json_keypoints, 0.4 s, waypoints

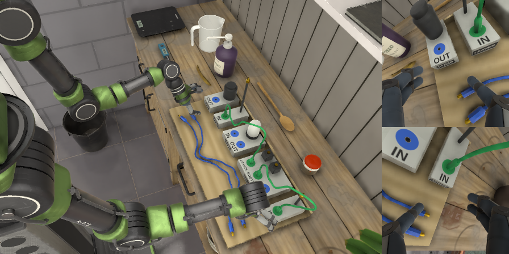R 609 -276 89, 42 -28 -87, 43 -78 46, 84, tips 0 -51 145, 12 50 147, -12 50 147. L 605 285 86, 63 14 -76, -31 -86 -41, 84, tips 0 51 145, 12 -50 147, -12 -50 147. Base. Camera 259 -512 1099, 21 54 -81, 94 -35 2
{"right": {"points": [559.5, -242.8, 193.0, 587.0, -235.6, 65.5, 632.0, -316.2, 112.8], "thumb": [0.0, -50.8, 145.5], "index": [11.5, 50.1, 146.8], "middle": [-11.5, 49.8, 146.8]}, "left": {"points": [529.0, 268.2, 178.0, 588.3, 239.9, 64.9, 621.1, 329.1, 107.7], "thumb": [0.0, 51.2, 145.0], "index": [11.5, -49.9, 146.8], "middle": [-11.5, -50.4, 146.7]}, "base": [0.0, 0.0, 0.000]}

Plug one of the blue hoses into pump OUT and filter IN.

{"right": {"points": [555.7, -243.9, 190.9, 580.0, -244.1, 68.0, 623.2, -293.9, 97.9], "thumb": [0.0, -32.6, 129.4], "index": [11.5, 32.3, 130.8], "middle": [-11.5, 32.2, 130.8]}, "left": {"points": [532.4, 267.0, 180.2, 580.6, 250.6, 65.9, 615.0, 305.6, 94.5], "thumb": [0.0, 31.2, 129.3], "index": [11.5, -31.9, 130.6], "middle": [-11.5, -32.1, 130.7]}, "base": [0.2, 0.0, 0.000]}
